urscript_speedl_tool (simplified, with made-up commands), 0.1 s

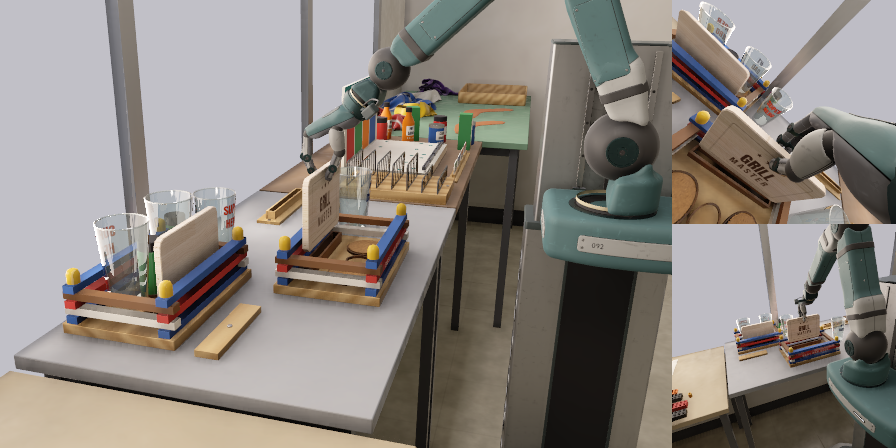R -23 316 1239, -3 100 5, -95 -5 31, 8, tips 16 35 124, 24 58 126, 7 58 125. Base. Camera 1312, 0 32 95, 100 -1 0

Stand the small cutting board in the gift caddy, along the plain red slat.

speedl(in_tool([-0.001, 0.001, 0.041, 0.00, 0.00, 0.00]), a=5)
rq_move(255)
set_thumb([0.000, 0.000, 0.000])
set_index([0.000, 0.000, 0.000])
set_middle([0.000, 0.000, 0.000])
set_base([0.000, 0.000, 0.00])
